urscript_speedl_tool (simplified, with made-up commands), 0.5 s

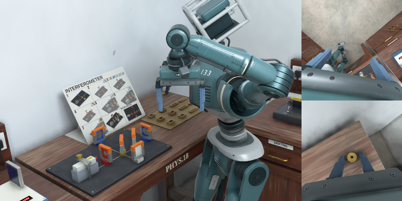R 16 957 2427, -19 94 30, 85 0 53, 42. L 57 494 1135, 0 100 -1, -99 0 14, 110. Base. Camera 1824, -2 38 92, 100 7 0

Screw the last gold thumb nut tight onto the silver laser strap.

right: speedl(in_tool([0.000, 0.000, 0.000, 0.00, 0.00, 0.00]), a=5)
right: rq_move(249)
left: speedl(in_tool([0.000, 0.000, 0.000, 0.00, 0.00, 0.00]), a=5)
left: rq_move(0)
set_base([0.000, 0.000, 0.000])
